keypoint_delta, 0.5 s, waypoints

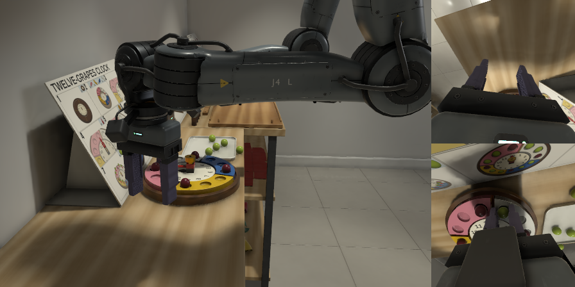R -136 355 904, 0 100 0, 7 0 100, 24. L -107 280 562, 0 100 0, -88 0 47, 59. Base. Camera 403, 0 33 94, 100 0 0

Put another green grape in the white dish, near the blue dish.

R502480502499500490501500510 L501500500498500500498501499 B500500500
